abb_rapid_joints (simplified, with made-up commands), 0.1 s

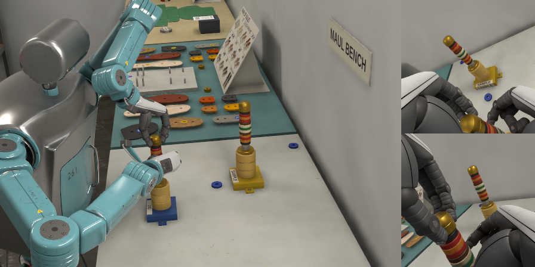R joints 88 47 -84 127 98 -22 54, 380 34 169, -54 74 -41, 81 59 0, 15, tips 15 27 124, 16 68 125, 6 45 63. L joints 153 3 -103 113 117 -99 151, 379 38 229, 1 0 -100, -59 -81 -1, 23, tips 16 -27 124, 21 -64 126, 4 -65 125. Torso joints 192. Base. Camera 844 -1277 902, -23 87 -43, 97 23 -5
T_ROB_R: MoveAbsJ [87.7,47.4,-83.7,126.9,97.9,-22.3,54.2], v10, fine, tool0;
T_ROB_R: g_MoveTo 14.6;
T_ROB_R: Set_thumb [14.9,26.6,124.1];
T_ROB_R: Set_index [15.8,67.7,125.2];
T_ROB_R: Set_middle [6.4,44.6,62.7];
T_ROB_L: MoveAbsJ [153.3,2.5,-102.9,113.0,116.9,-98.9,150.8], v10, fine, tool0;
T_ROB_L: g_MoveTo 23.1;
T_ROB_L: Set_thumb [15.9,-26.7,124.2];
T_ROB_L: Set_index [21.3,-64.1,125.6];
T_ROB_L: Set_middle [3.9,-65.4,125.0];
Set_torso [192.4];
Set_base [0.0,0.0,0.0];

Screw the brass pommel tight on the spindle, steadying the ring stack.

T_ROB_R: MoveAbsJ [87.5,47.4,-83.7,126.8,98.0,-22.3,53.8], v10, fine, tool0;
T_ROB_R: g_MoveTo 0.1;
T_ROB_R: Set_thumb [16.7,43.0,120.1];
T_ROB_R: Set_index [17.5,52.6,120.8];
T_ROB_R: Set_middle [6.4,44.7,62.7];
T_ROB_L: MoveAbsJ [150.1,10.5,-97.0,123.9,103.6,-94.3,134.1], v500, fine, tool0;
T_ROB_L: g_MoveTo 8.5;
T_ROB_L: Set_thumb [17.6,-53.1,115.2];
T_ROB_L: Set_index [20.2,-46.6,119.5];
T_ROB_L: Set_middle [4.3,-58.5,122.3];
Set_torso [193.3];
